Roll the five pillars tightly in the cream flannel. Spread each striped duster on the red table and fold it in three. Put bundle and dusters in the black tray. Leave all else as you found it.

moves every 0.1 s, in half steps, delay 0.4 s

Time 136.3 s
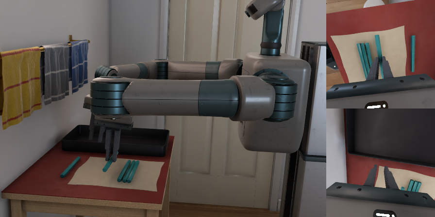C513 R436617603483598502598517489027e502551667 L460621561494600501401494511013e471544475

L522518504
hold
hold
hold
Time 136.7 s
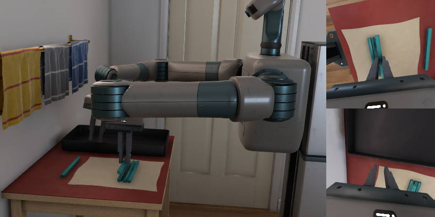C513 R436617603483598502598517489027e503551667 L471624563500600500401500511013e470547479

hold
L501500498
L501502498
L501504498
L501504498
L501504498
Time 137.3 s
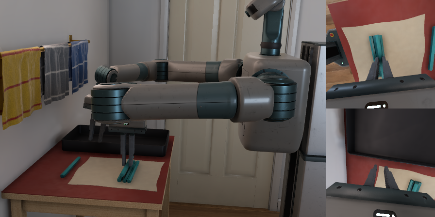C513 R436617603483598502598517489027e503551667 L473626564500600500401500511013e470549479

L501504498
L501504498
L501504498
L501504498
